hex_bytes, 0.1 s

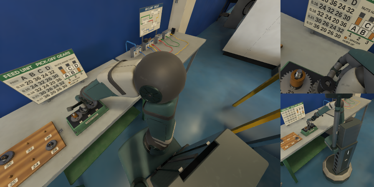R -365 520 295, -25 95 -21, -67 -1 75, 14, tips 12 27 106, 17 67 108, 7 45 63. Base. Camera 1462, 0 78 62, 100 0 0

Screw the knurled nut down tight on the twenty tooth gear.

8347FB8037FE7FE7E3FFF800800800800800800800800800800800800
